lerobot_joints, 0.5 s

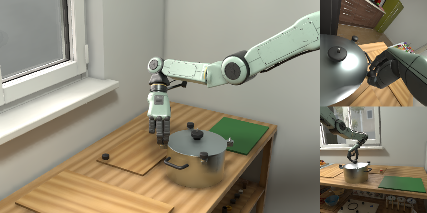R joints -9 47 38 30 -107 -124, 631 170 939, 0 0 -100, -72 70 0, 25, tips 19 35 149, 31 77 151, 8 79 150, -13 48 79. Torso joints 770. Base. Camera -448 1210 1662, 67 -64 -37, -68 -73 2
{"j1.pos": -8.6, "j2.pos": 47.2, "j3.pos": 37.7, "j4.pos": 30.0, "j5.pos": -107.1, "j6.pos": -124.0, "grip.pos": 21, "thumb_x.pos": 19.1, "thumb_y.pos": 34.5, "thumb_z.pos": 149.3, "index_x.pos": 31.3, "index_y.pos": 77.5, "index_z.pos": 150.6, "middle_x.pos": 8.2, "middle_y.pos": 78.8, "middle_z.pos": 150.0, "ring_x.pos": -13.3, "ring_y.pos": 48.2, "ring_z.pos": 79.5, "t1.pos": 770.0, "forward.pos": 0.0, "left.pos": 0.0, "turn_left.pos": 0.0}

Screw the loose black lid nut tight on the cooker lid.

{"j1.pos": -6.3, "j2.pos": 38.6, "j3.pos": 54.0, "j4.pos": 35.5, "j5.pos": -104.1, "j6.pos": -104.9, "grip.pos": 7, "thumb_x.pos": 20.4, "thumb_y.pos": 45.0, "thumb_z.pos": 146.4, "index_x.pos": 30.4, "index_y.pos": 71.2, "index_z.pos": 148.8, "middle_x.pos": 8.2, "middle_y.pos": 74.9, "middle_z.pos": 148.1, "ring_x.pos": -13.3, "ring_y.pos": 48.2, "ring_z.pos": 76.0, "t1.pos": 769.9, "forward.pos": 0.1, "left.pos": 0.0, "turn_left.pos": 0.0}
